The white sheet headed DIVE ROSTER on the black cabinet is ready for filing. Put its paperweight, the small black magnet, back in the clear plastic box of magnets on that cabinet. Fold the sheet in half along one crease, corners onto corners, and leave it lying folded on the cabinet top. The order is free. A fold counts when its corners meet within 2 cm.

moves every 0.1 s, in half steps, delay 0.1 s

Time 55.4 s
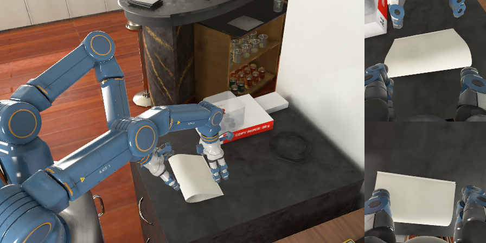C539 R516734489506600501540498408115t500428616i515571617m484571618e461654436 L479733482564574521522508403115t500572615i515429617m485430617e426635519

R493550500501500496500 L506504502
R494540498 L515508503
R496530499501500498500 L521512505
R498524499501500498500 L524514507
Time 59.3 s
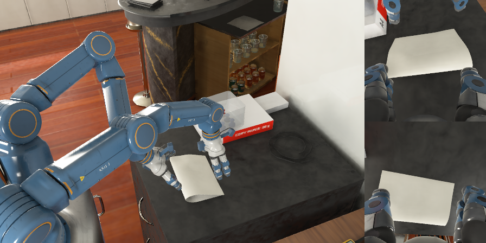C539 R517730489508600501540498408115t500428616i515571617m484571618e461652436 L481733482564574521522508403115t500572615i515429617m485430617e426635519

hold
R498488489 L494492508
R496474478 L489482516
R491456464e479412505 L481468531
R486442449 L475458546
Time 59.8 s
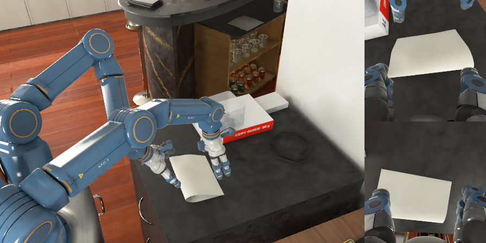C539 R517727487508600501540498408115t500428616i515571617m484571618e460645436 L480731484564574521522508403115t500572615i515429617m485430617e424633519

R486432442 L470450554
R485432441 L469448556
R487440448 L469448556
R491454460499500502500 L469448556
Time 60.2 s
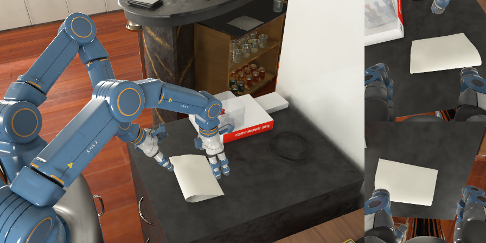C539 R514713475508600502540498408115t500428616i515571617m484571618e455622434 L474721496564574521522508403115t500572615i515429617m485430617e411619522

R494474477 L475456551
L481466538
L489482519
L497494505
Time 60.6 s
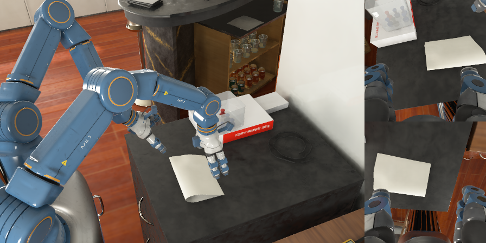C539 R513707469507600501540498408115t500428616i515571617m484571618e453614430 L468711506564574521522508403115t500572615i515429617m485430617e398606519

hold
hold
hold
hold
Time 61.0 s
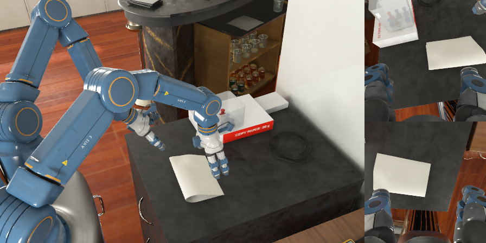C539 R513707469507600501540498408115t500428616i515571617m484571618e453614431 L468711507564574521522508403115t500572615i515429617m485430617e397606519

hold
hold
hold
hold
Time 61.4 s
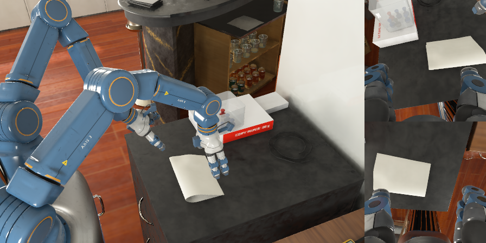C539 R513707469507600501540498408115t500428616i515571617m484571618e453614431 L468711507564574521522508403115t500572615i515429617m485430617e397606519

hold
hold
hold
hold
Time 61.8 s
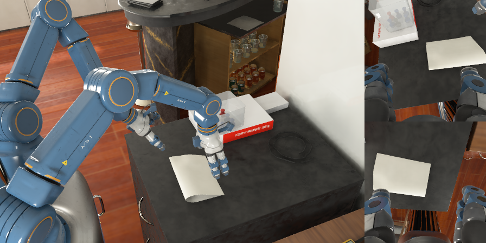C539 R513707469507600501540498408115t500428616i515571617m484571618e453614431 L468711507564574521522508403115t500572615i515429617m485430617e397606519

done
